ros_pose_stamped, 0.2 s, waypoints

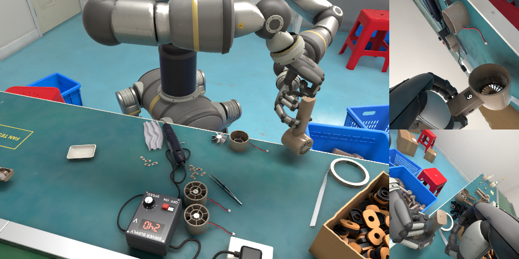R 694 -32 952, 0 0 -100, 58 81 0, 0, tips 15 33 91, 16 45 92, 6 37 56, -8 35 50, -18 34 45. L 691 10 867, 98 0 -17, 0 100 0, 26, tips 13 -19 105, 20 -58 105, 5 -58 105, -8 -36 47, -18 -35 43. Camera 1040 -506 1316, -65 38 -65, 50 87 2
right_pose: {position: {x: 0.6941, y: -0.0322, z: 0.9521}, orientation: {x: -0.306, y: -0.952, z: 0.000, w: 0.002}}
right_gripper: {position: 0.0000}
right_thumb: {thumb_x: 0.0149, thumb_y: 0.0330, thumb_z: 0.0906}
right_index: {index_x: 0.0157, index_y: 0.0449, index_z: 0.0920}
right_middle: {middle_x: 0.0058, middle_y: 0.0366, middle_z: 0.0559}
right_ring: {ring_x: -0.0084, ring_y: 0.0347, ring_z: 0.0498}
right_little: {little_x: -0.0183, little_y: 0.0340, little_z: 0.0453}
left_pose: {position: {x: 0.6907, y: 0.0102, z: 0.8674}, orientation: {x: 0.001, y: 0.766, z: 0.002, w: 0.642}}
left_gripper: {position: 0.0264}
left_thumb: {thumb_x: 0.0125, thumb_y: -0.0193, thumb_z: 0.1046}
left_index: {index_x: 0.0199, index_y: -0.0583, index_z: 0.1055}
left_middle: {middle_x: 0.0049, middle_y: -0.0582, middle_z: 0.1052}
left_ring: {ring_x: -0.0085, ring_y: -0.0360, ring_z: 0.0472}
left_little: {little_x: -0.0183, little_y: -0.0348, little_z: 0.0426}

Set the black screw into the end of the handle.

right_pose: {position: {x: 0.6922, y: 0.0030, z: 0.9484}, orientation: {x: -0.266, y: -0.964, z: 0.001, w: 0.001}}
right_thumb: {thumb_x: 0.0149, thumb_y: 0.0350, thumb_z: 0.0896}
right_index: {index_x: 0.0164, index_y: 0.0411, index_z: 0.0900}
right_middle: {middle_x: 0.0058, middle_y: 0.0366, middle_z: 0.0561}
right_ring: {ring_x: -0.0084, ring_y: 0.0348, ring_z: 0.0495}
right_little: {little_x: -0.0180, little_y: 0.0340, little_z: 0.0453}
left_pose: {position: {x: 0.6909, y: 0.0104, z: 0.8670}, orientation: {x: 0.001, y: 0.767, z: 0.002, w: 0.642}}
left_gripper: {position: 0.0117}
left_thumb: {thumb_x: 0.0155, thumb_y: -0.0462, thumb_z: 0.0949}
left_index: {index_x: 0.0181, index_y: -0.0425, index_z: 0.1006}
left_middle: {middle_x: 0.0045, middle_y: -0.0446, middle_z: 0.1002}
left_ring: {ring_x: -0.0087, ring_y: -0.0353, ring_z: 0.0471}
left_little: {little_x: -0.0181, little_y: -0.0349, little_z: 0.0425}
